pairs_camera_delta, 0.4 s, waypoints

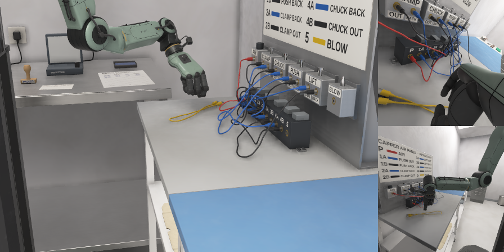R 24 -103 1630, 12 92 38, 58 25 -78, 10, tips 22 35 129, 23 77 131, 8 52 89, -14 49 79. Base. Camera 477, -1 -95 -32

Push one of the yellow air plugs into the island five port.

position x=+54 y=-18 z=+70 rotation rx=+1.8 ry=-16.9 rz=-7.1 thumb thumb_x=+0 thumb_y=+0 thumb_z=+0 index index_x=+0 index_y=+0 index_z=+0 middle middle_x=+0 middle_y=+0 middle_z=+0 ring ring_x=+0 ring_y=-1 ring_z=+0
